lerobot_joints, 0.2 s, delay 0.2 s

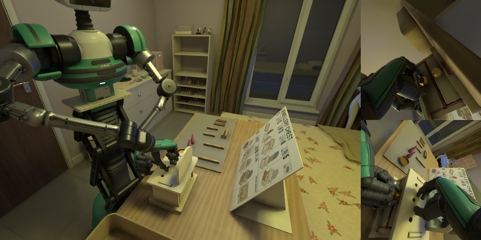R joints 76 40 -103 89 108 -27 -68, 495 -43 126, 33 9 -94, -5 100 8, 24, tips 14 27 124, 23 66 125, 6 66 125, -10 41 66, -21 39 59. L joints 44 15 -110 83 -57 -70 32, 442 -53 83, 96 27 -4, -27 96 1, 10, tips 15 -29 124, 16 -65 125, 7 -44 69, -10 -41 63, -21 -40 56. Torso joints 397. Base. Camera 840 -407 575, -55 69 -46, 78 62 -1
{"right_j1.pos": 76.3, "right_j2.pos": 40.3, "right_j3.pos": -103.3, "right_j4.pos": 89.4, "right_j5.pos": 108.3, "right_j6.pos": -26.5, "right_j7.pos": -67.7, "right_grip.pos": 25, "right_thumb_x.pos": 14.3, "right_thumb_y.pos": 27.4, "right_thumb_z.pos": 123.8, "right_index_x.pos": 23.4, "right_index_y.pos": 66.1, "right_index_z.pos": 125.2, "right_middle_x.pos": 6.2, "right_middle_y.pos": 66.1, "right_middle_z.pos": 125.2, "right_ring_x.pos": -9.6, "right_ring_y.pos": 40.5, "right_ring_z.pos": 65.8, "right_little_x.pos": -21.1, "right_little_y.pos": 38.6, "right_little_z.pos": 59.2, "left_j1.pos": 44.5, "left_j2.pos": 15.0, "left_j3.pos": -109.8, "left_j4.pos": 83.1, "left_j5.pos": -56.7, "left_j6.pos": -70.1, "left_j7.pos": 31.7, "left_grip.pos": 11, "left_thumb_x.pos": 15.1, "left_thumb_y.pos": -29.2, "left_thumb_z.pos": 124.0, "left_index_x.pos": 15.9, "left_index_y.pos": -65.0, "left_index_z.pos": 125.0, "left_middle_x.pos": 6.7, "left_middle_y.pos": -44.2, "left_middle_z.pos": 68.9, "left_ring_x.pos": -9.5, "left_ring_y.pos": -41.1, "left_ring_z.pos": 62.5, "left_little_x.pos": -21.1, "left_little_y.pos": -40.1, "left_little_z.pos": 56.3, "t1.pos": 396.9, "forward.pos": 0.0, "left.pos": 0.0, "turn_left.pos": 0.0}

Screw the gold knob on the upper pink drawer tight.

{"right_j1.pos": 74.9, "right_j2.pos": 40.1, "right_j3.pos": -102.7, "right_j4.pos": 88.2, "right_j5.pos": 109.3, "right_j6.pos": -26.8, "right_j7.pos": -69.5, "right_grip.pos": 32, "right_thumb_x.pos": 20.1, "right_thumb_y.pos": 20.0, "right_thumb_z.pos": 125.3, "right_index_x.pos": 23.2, "right_index_y.pos": 67.1, "right_index_z.pos": 125.4, "right_middle_x.pos": 6.2, "right_middle_y.pos": 66.2, "right_middle_z.pos": 125.2, "right_ring_x.pos": -9.7, "right_ring_y.pos": 40.5, "right_ring_z.pos": 66.0, "right_little_x.pos": -20.8, "right_little_y.pos": 39.0, "right_little_z.pos": 59.0, "left_j1.pos": 44.5, "left_j2.pos": 14.9, "left_j3.pos": -109.7, "left_j4.pos": 82.9, "left_j5.pos": -56.6, "left_j6.pos": -69.9, "left_j7.pos": 31.8, "left_grip.pos": 0, "left_thumb_x.pos": 11.6, "left_thumb_y.pos": -40.6, "left_thumb_z.pos": 121.8, "left_index_x.pos": 19.1, "left_index_y.pos": -53.4, "left_index_z.pos": 122.3, "left_middle_x.pos": 6.6, "left_middle_y.pos": -44.3, "left_middle_z.pos": 68.2, "left_ring_x.pos": -9.6, "left_ring_y.pos": -41.1, "left_ring_z.pos": 62.2, "left_little_x.pos": -21.5, "left_little_y.pos": -40.1, "left_little_z.pos": 56.3, "t1.pos": 396.6, "forward.pos": 0.0, "left.pos": 0.0, "turn_left.pos": 0.0}
